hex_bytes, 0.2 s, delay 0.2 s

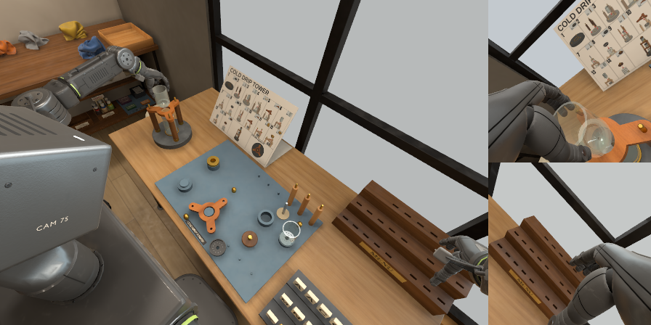R 426 484 129, 0 100 0, 66 0 75, 81, tips 13 -10 103, 18 89 104, 3 90 105, -11 90 102, -24 88 86. L -334 564 813, -1 100 0, -64 0 -76, 51, tips 12 -8 104, 20 -72 105, 5 -72 105, -9 -35 47, -18 -35 43. Base. Camera 820, 2 78 62, 100 -3 0

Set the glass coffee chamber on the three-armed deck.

8008008008008008000008008008008008008008008008008008008008008008007FF7FA83E8008008008C9800800800800800800800800800800800800800800800800800800
